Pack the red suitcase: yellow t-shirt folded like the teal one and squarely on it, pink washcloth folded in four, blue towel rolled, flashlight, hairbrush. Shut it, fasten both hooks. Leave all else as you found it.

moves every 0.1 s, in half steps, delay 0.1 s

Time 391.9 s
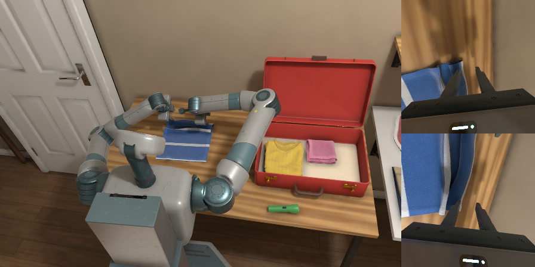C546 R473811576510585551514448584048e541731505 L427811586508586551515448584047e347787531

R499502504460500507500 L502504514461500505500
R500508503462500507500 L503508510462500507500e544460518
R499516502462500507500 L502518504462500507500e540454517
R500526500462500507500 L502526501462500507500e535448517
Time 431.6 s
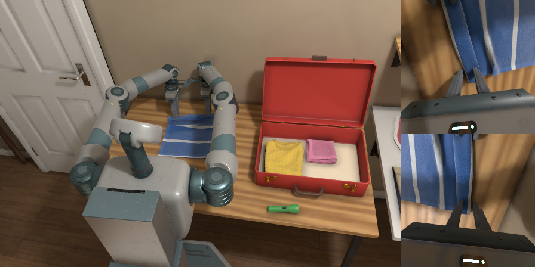C546 R475818592497598482516518597032e500742521 L430819592496598482483482403032e379737539

L500498497
hold
hold
R499502494 L500500497
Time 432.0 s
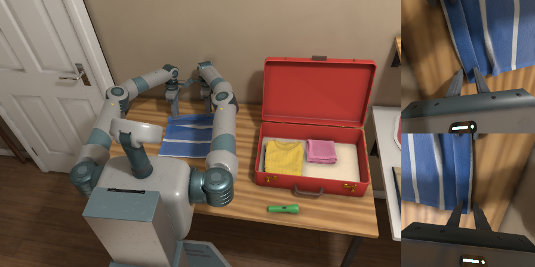C546 R476818592497598483517518597032e499742521 L430819592496598482483482403032e379737539

R500506493 L499506494
R500512493 L499512494
R500514493 L498516493
R499514492 L499516494
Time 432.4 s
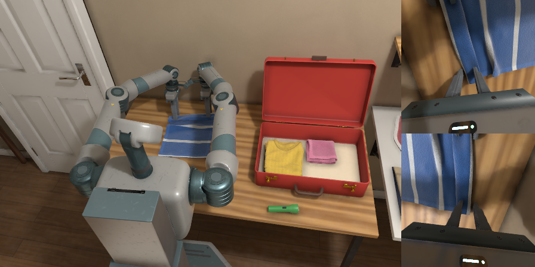C546 R476820592497598483517517597032e500743521 L430820592496598482483482403032e378738539

R499512492 L499516494
R500506493 L499512494
R501502496 L498508496
R501500496 L500506497
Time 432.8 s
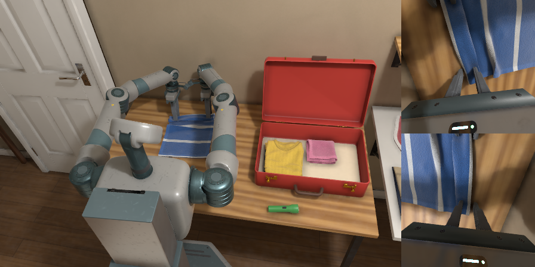C546 R475821591497598483517517597032e500744521 L430821591496598482483482403032e378739539

hold
R501500496
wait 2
R501500496500500500494 L498506496501500498494
R500500493 L499504494
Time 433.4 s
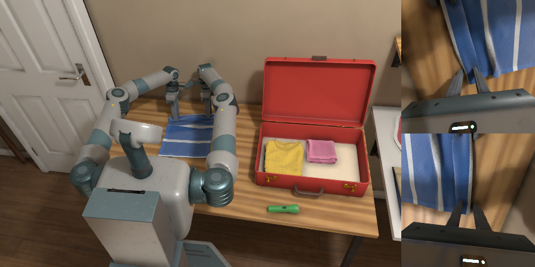C546 R475821591497598483517518597032e500744521 L430821591496598482483482403032e379739539

R499500492500500500488 L498504493500500500487
R500502490 L498504493
R500502490500500500493 L496504492502500501494
R500502487 L497504490
